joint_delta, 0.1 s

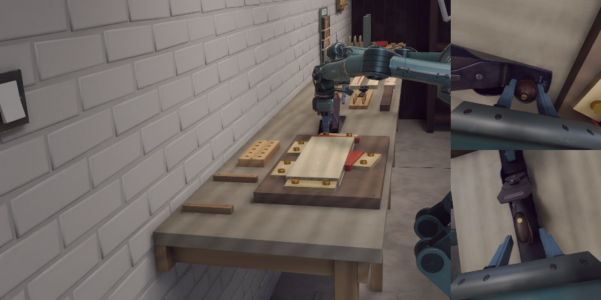R joints 86 46 -76 81 -74 87 -55, 531 -202 88, -1 42 -91, 100 1 -1, 54. L joints 105 19 -111 77 115 -70 53, 529 47 38, -1 -19 -98, -2 98 -19, 39. Torso joints 253. Base. Camera 247 2028 523, 31 -91 -27, -95 -30 -6

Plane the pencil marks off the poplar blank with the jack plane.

R468491491513481461507500 L500500500500499499500461 B500500500
